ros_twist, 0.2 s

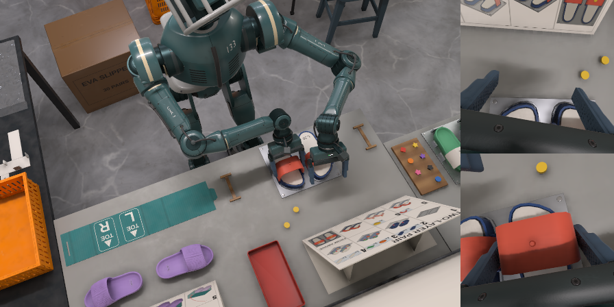R 465 141 59, 53 0 -85, -2 -100 -2, 98. L 565 237 114, 52 -9 -85, -16 -99 0, 105. Base. Camera 929 -213 1364, -42 12 -90, 36 93 -4

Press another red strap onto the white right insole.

right_twist: {linear: {x: 0.000, y: -0.002, z: -0.047}, angular: {x: 0.00, y: 0.00, z: 0.00}}
right_gripper: {position: 0.088}
left_twist: {linear: {x: 0.000, y: 0.000, z: 0.000}, angular: {x: 0.00, y: 0.00, z: 0.00}}
left_gripper: {position: 0.105}
cmd_vel: {linear: {x: 0.000, y: 0.000}, angular: {z: 0.00}}
